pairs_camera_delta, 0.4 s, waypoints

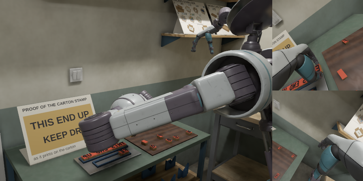R 437 -265 1544, -5 96 26, -66 -23 71, 119, tips 21 -14 152, 30 130 154, 6 130 155. L -27 236 1349, -5 96 26, 66 23 -71, 15, tips 21 -32 153, 23 -81 155, 9 -54 84. Base. Camera 1500, 4 -96 -26

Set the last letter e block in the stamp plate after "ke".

R: position x=+0 y=+0 z=+0 rotation rx=+0.1 ry=+0.1 rz=-0.1 | L: position x=-47 y=+29 z=-93 rotation rx=-0.1 ry=-0.2 rz=-0.2 grip=-15 thumb thumb_x=+1 thumb_y=-11 thumb_z=-3 index index_x=+2 index_y=+12 index_z=-3 middle middle_x=+0 middle_y=+0 middle_z=-5 | base forward=+0 left=+0 turn_left=+0.0
